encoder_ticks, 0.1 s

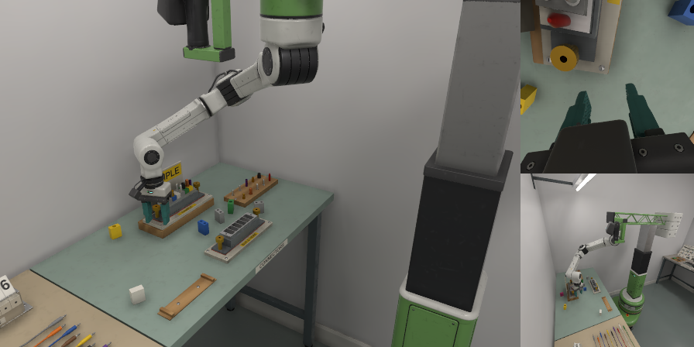R joints 38 69 -116 86 -111 65 -52, 751 75 883, 0 0 -100, -94 -33 1, 48. Torso joints 606. Base. Camera -170 939 1614, 48 -77 -43, -85 -53 -1
2483,2837,731,3025,788,2785,1453,48,606,0,0,2048

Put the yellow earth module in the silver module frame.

2403,2843,747,2903,848,2761,1186,48,606,0,0,2048
